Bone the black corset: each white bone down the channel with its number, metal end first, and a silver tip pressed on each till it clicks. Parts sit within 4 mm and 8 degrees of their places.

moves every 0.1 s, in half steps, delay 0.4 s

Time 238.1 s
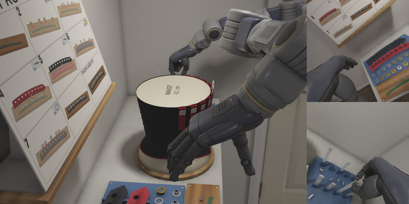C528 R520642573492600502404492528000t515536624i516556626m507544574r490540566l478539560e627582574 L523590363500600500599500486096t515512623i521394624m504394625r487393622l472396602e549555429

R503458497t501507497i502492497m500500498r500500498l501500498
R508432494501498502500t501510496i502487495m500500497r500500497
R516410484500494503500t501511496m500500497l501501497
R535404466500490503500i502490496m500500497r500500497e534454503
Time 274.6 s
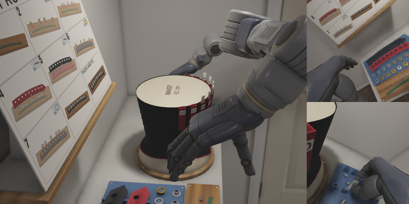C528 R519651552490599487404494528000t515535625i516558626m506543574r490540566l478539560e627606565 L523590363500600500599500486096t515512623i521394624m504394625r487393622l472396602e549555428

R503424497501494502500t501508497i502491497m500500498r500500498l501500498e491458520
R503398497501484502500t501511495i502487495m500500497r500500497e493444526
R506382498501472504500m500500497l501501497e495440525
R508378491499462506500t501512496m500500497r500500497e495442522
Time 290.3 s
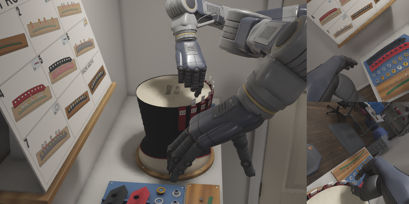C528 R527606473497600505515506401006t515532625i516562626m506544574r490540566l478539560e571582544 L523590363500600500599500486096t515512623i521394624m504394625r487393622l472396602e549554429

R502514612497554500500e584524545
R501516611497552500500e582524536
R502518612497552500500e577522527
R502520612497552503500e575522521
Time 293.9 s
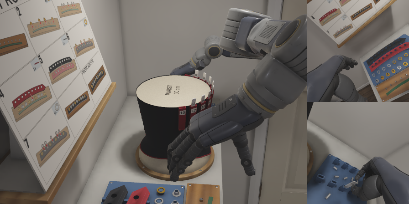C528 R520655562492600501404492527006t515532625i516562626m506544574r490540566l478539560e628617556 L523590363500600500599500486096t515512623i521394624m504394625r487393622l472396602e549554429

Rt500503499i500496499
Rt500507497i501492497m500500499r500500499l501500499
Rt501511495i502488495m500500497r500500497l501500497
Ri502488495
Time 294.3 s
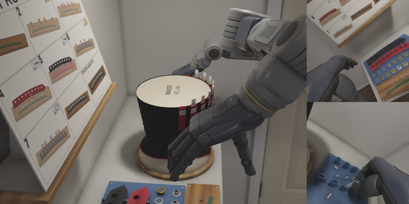C528 R520657562492600501404492527000t515538625i516555626m506544574r490540566l478539560e628617556 L523590363500600500599500486096t515512623i521394624m504394625r487393622l472396602e549554429

R502494499t501512496m500500497r500500497l501501497
R502476499m500500497r500500497l501501497
R502452499498498501500m500500497
R503422497500488503500m500500497r500501497l500500498e496464529
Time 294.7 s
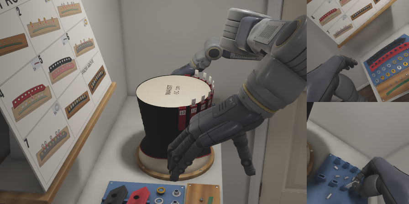C528 R520657562492600501404492527000t515540624i516552626m506544573r490540565l479539558e628617556 L523590363500600500599500486096t515512623i521394624m504394625r487393622l472396602e549554429

R505398493500476503500e496448539
R510390481501462504500t502512496m500500497r500501497l500500498e498444538
R513392466499448506500
R514396454499442506500m500500497r500501498l500501498
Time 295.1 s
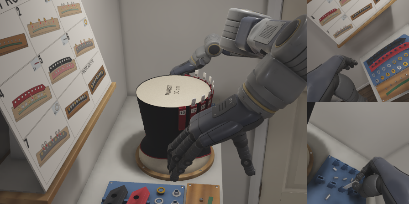C528 R520652562491600501404491527000t515540624i516552625m506544569r490540561l479540555e627616557 L523590363500600500599500486096t515512623i521394624m504394625r487393622l472396602e549554429

R515398446498440507500
R516404440497440505500
R516406438497440505500m500501499r500501499l500501499e467458517
R518408436494440505500e459456513
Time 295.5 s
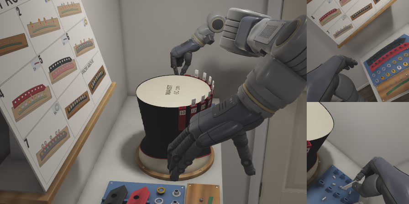C528 R521629558488599498401488500000t515540624i516552625m506544565r490541558l479540553e628605565 L523590363500600500599500486096t515512623i521394624m504394625r487393622l472396602e549554429

R519410435494440505500e450458508
R516414435495440504500e440458503
R514426439494444502500e436460498
R508470457496462501500
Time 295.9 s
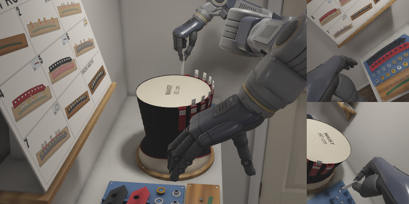C528 R524608546486599491411483457000t515540624i516552625m506544563r490542557l478541551e623596569 L523590363500600500599500486096t515512623i521394624m504394625r487393622l472396602e549554429

R502512477497482500500
R501520492497494500500
R503508497
hold
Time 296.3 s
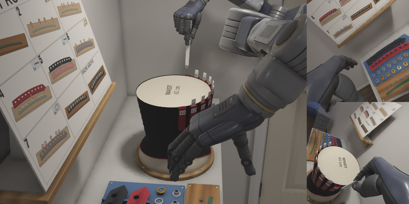C528 R528590532489598482439479424000t515540624i516552625m506545563r490542556l478542551e611586570 L523590363500600500599500486096t515512623i521394624m504394625r487393622l472396602e549554429

hold
R500506497503502500500
R499516496504502499500
R499530496503502500500
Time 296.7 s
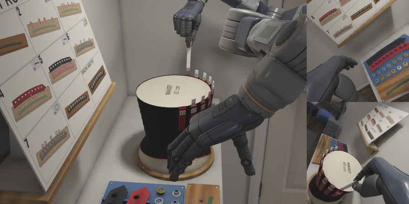C528 R528592529490597480446477419000t515540624i516552625m506545563r490542556l478542551e609588569 L523590363500600500599500486096t515512623i521394624m504394625r487393622l472396602e549554429

R499544493
R498566491e512536490
R497580487e513540487
R498570488
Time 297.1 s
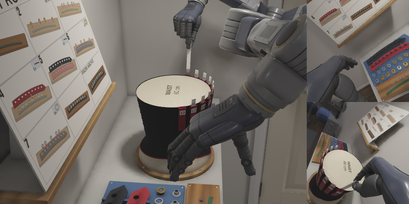C528 R528594529490598481445479419000t515540624i516552625m506545563r490542556l478542551e610589569 L523590363500600500599500486096t515512623i521394624m504394625r487393622l472396602e549554429

R501550492t501509497i501491497
R501524494t500503499i500497499
Rt500499500i500501500
Rt500498500i500502500
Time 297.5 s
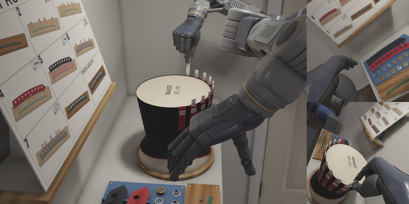C528 R527607527490598481444479420000t515540624i516552625m506545563r490542556l478542551e612596567 L523590363500600500599500486096t515512623i521394624m504394625r487393622l472396602e549554429

Rt500497500i500503500
Rt500496500i499504500
Rt500494500i499507500m500498503r500500503l500499504
Rm500497505r500499504l500499503
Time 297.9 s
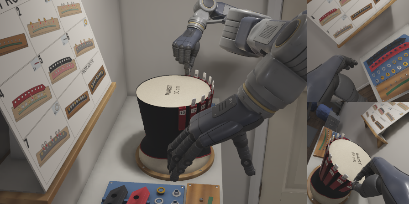C528 R526614526490598481444479420000t515539624i516554626m506545563r490542556l478542551e613601565 L523590363500600500599500486096t515512623i521394624m504394625r487393622l472396602e549554429

Rm500500506r500500505l501498505
Rm500500504r500500504l500500503
Rr500500504l500501503
R502500499m500500502r500500502l500500502
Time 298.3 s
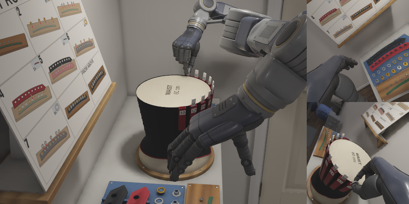C528 R526614526490598481444479420002t515535624i516558626m507544564r490542557l478541551e613601565 L523590363500600500599500486096t515512623i521394624m504394625r487393622l472396602e549554429

Rm500500502r500500502l500500502
Rm500500502
Rm500500502r500499501l501500501
R503494500m500500502r500499501
